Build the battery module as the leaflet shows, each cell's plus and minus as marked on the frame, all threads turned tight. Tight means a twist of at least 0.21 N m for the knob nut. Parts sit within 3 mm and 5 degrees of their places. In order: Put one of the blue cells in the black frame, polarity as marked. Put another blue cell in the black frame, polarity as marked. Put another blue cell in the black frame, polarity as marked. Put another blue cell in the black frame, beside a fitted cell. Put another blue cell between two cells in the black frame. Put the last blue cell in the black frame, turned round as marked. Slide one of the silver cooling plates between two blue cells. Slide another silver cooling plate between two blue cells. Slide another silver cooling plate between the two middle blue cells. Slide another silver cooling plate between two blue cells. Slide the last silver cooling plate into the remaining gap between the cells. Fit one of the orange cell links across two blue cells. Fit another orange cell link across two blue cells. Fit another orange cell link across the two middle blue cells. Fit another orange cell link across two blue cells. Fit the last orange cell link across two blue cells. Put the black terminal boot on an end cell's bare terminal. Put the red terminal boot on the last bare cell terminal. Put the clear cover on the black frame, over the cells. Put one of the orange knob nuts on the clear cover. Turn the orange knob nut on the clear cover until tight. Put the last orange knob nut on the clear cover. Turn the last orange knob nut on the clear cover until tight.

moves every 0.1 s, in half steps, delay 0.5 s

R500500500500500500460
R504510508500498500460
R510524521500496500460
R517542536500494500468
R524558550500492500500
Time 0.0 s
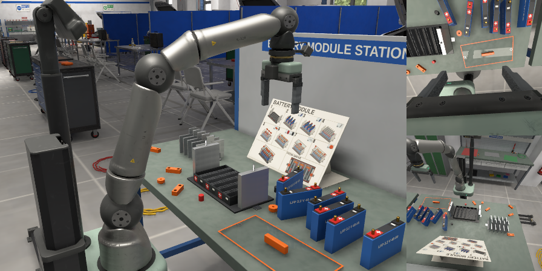C517 R548556501500600500552500415110e465527480

R528568559500492500500
R530574563500490500500
R530574563501488498500
R530574563501490498500
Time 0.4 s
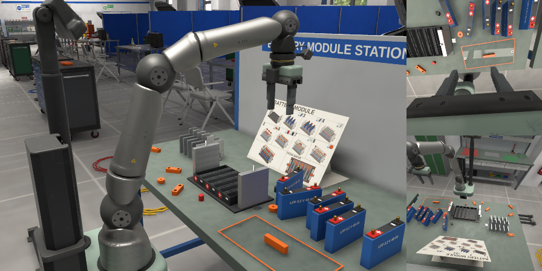C517 R550560504500600500554500416050e466527481

R529572565500490500500
R530574563500490500500
R530576563501490498500
R528574562501490498500
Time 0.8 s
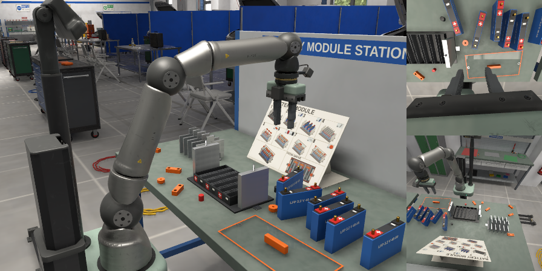C517 R556575517500600500560500420042e472529484

R528576562500490500500
R529578558500490500500
R525576553501490498500
R521572545501492498500
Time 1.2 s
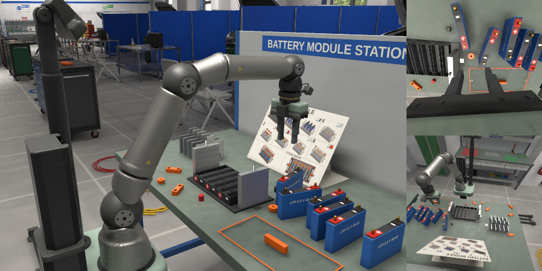C517 R563592531500600500566500425042e481534490

R515558532
R509542516500498500500
R503524507
R501510503
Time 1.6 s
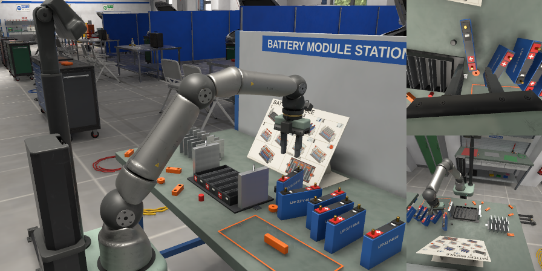C517 R569609545500600500572500430042e491542498

hold
hold
R500516500
R498534499
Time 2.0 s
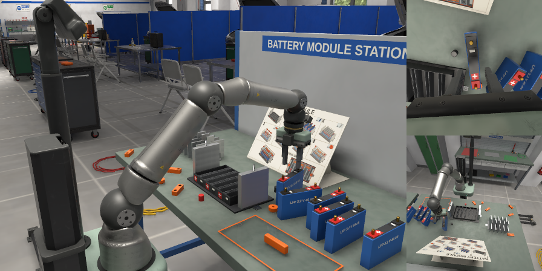C517 R572621551500600500574500433042e497548503

R498544499
R501542498
R501538498
R500530500
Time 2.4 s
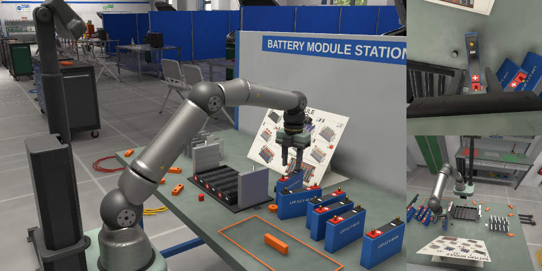C517 R572622551500600500574500433042e497548503

R500516500
R500504500
hold
hold
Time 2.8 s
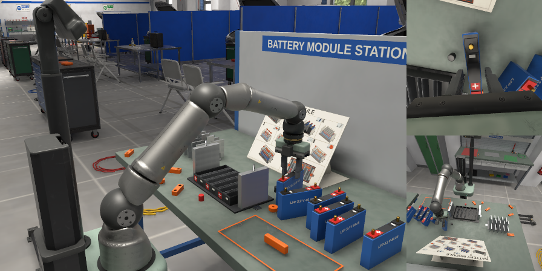C517 R572631551500600500574500433042e498549503

R500500500500500500460
R500500500500500500460
R500500500500500500470
hold
R500496500
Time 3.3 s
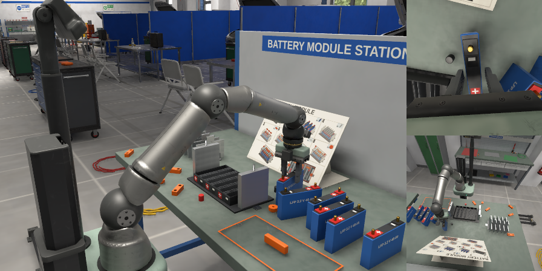C517 R572634551500600500574500433042e499550504

R500480500
R500458500
R500426500
R500402500
R499394502
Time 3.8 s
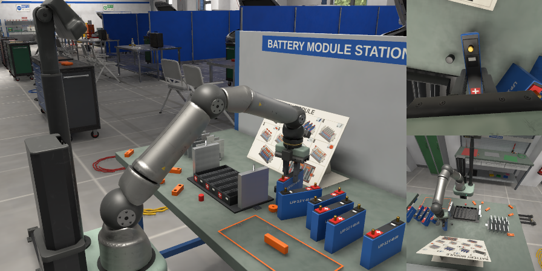C517 R572634551500600500574500433027e499550504

R496394502
R486398503501502498500
R472404503501506498500
R445424507500510500500
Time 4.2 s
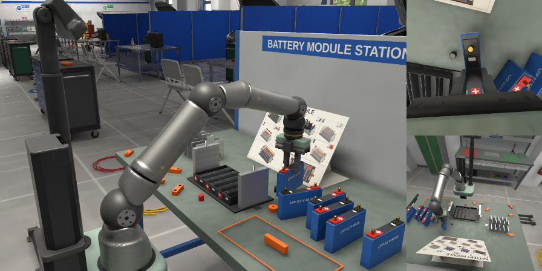C517 R572624550500600499574500433027e497549503

R423450511500514500500
R406470514500516500500
R400482513500516500500
R400490513500518500500
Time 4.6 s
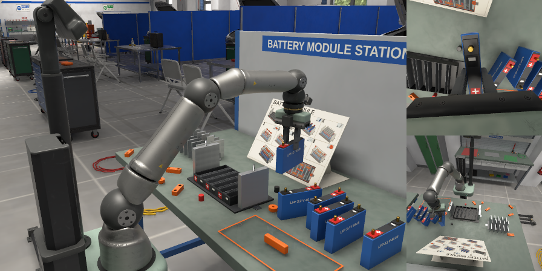C517 R570601551500600500573500432027e494546502

R403494512502518501500
R410514512501516503500
R418538511499514502500
R447564508
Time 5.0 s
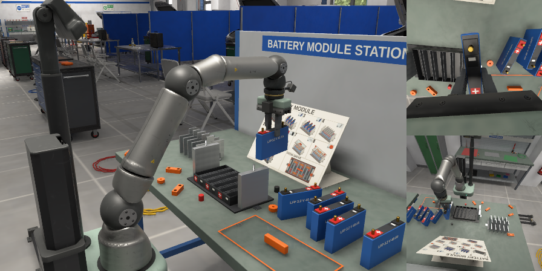C517 R552592554500600500565500424027e481537500

R473580504500504500500
R493584500
R498574499
R500552500
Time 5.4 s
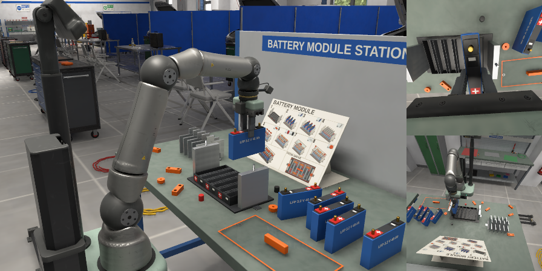C517 R531595556500600500554500416027e466529495

R500532500
R498512499
hold
hold
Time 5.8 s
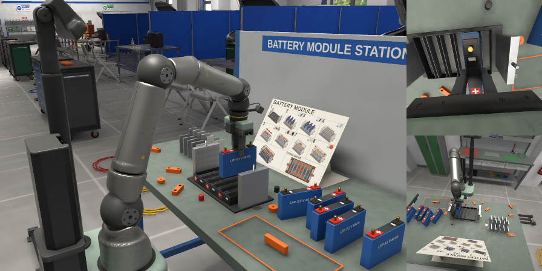C517 R525613557500600500552500414027e464528495

hold
hold
R500506500
R500514500
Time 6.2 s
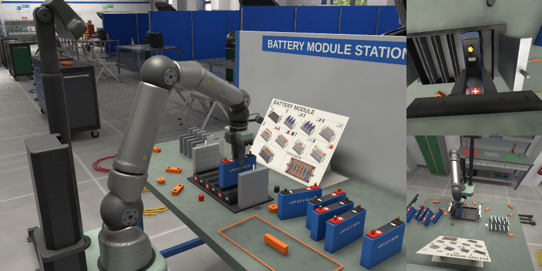C517 R525620557500600500552500414027e466529497

R499518497
R498518499
R500526500
R500532500
R500528500
R500518500
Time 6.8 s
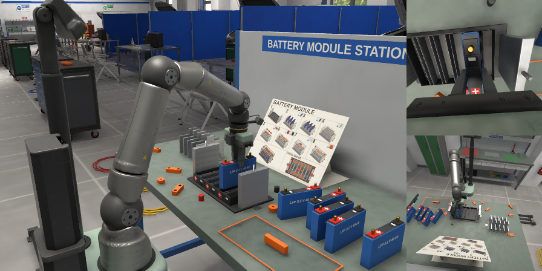C517 R525622557500600500552500414027e467530497

R500508500
hold
hold
R498500499500500500515
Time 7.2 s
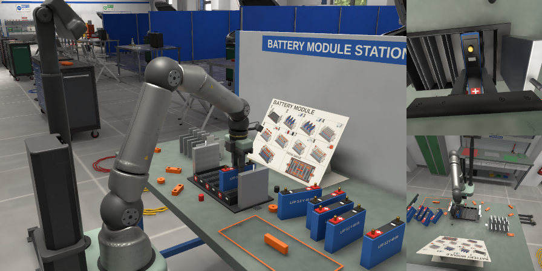C517 R525629557500600500552500415027e469531499

hold
hold
hold
R500490500
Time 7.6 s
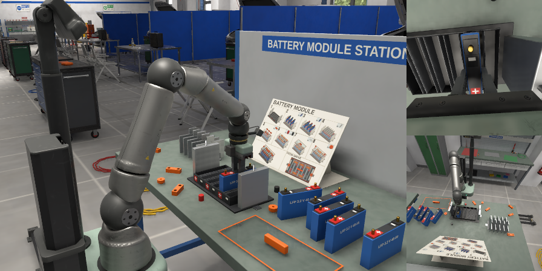C517 R525632557500600500552500415027e470531499

R500470500
R501446498
R502428497
R513422487
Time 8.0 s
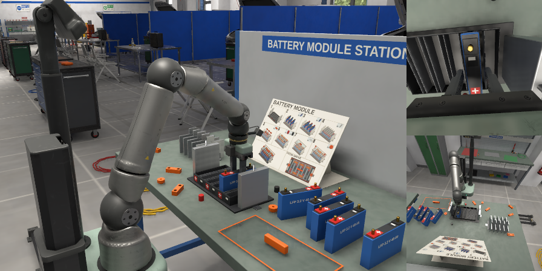C517 R525632557500600500552500415042e470531499

R533424469
R552444451500502500500
R567478436
R575502427
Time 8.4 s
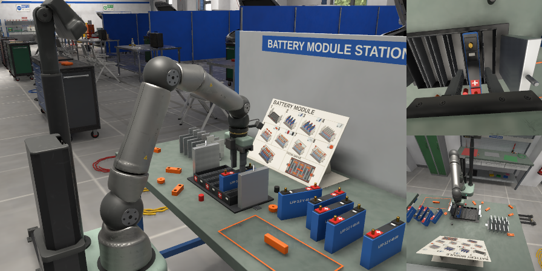C517 R525623557500600500552500414042e468530498

R576510426500502500500
R575512427
R575514427
R576512426
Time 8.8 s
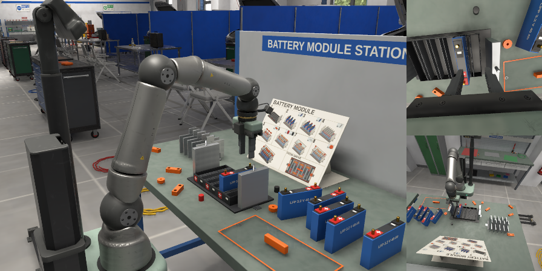C517 R534609549500600500551500414042e465528493

R576512426500502500500
R576512426
R575512427498502499500e552526479
R575512427
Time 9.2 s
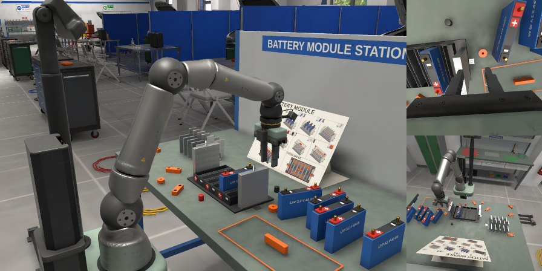C517 R551612532500600500550500414042e472530491

R576514426
R573516431500502500500
R564518437
R549520451
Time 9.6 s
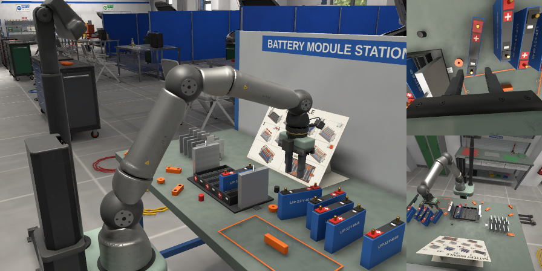C517 R568614515500600500550501413042e483535489

R533522469
R516518484
R506508494
hold
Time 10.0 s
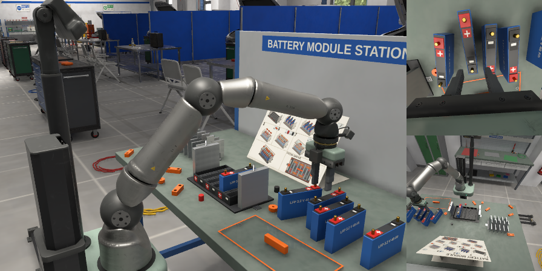C517 R584618500499600500548500413042e496542484

hold
hold
R500516500
R500534500
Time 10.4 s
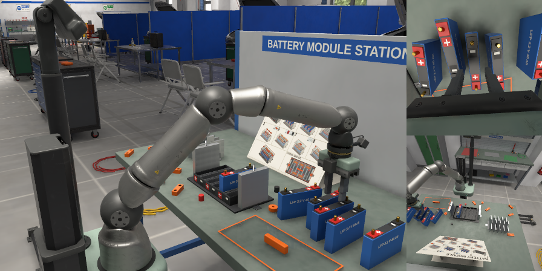C517 R591622493499600500548500412042e502548482

R500544500
R499542502
R499538502
R500530500
R500518500
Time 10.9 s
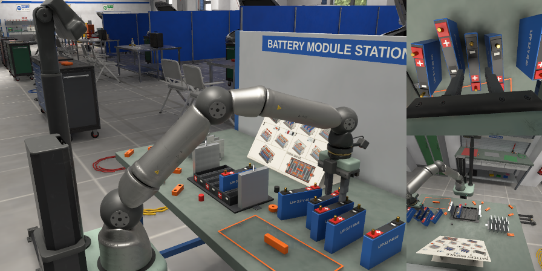C517 R591623493500600500548500412042e503548482

hold
hold
R500498500500500500460
R500498500500500500460
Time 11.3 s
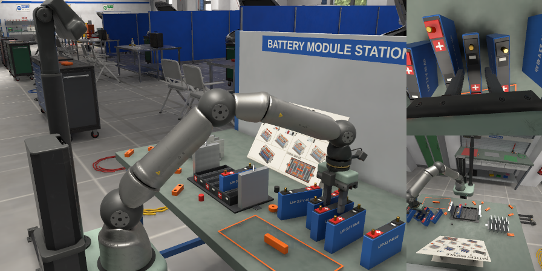C517 R591632494500600500548500412042e504550482

R500500500500500500460
hold
R500496500
R500480500
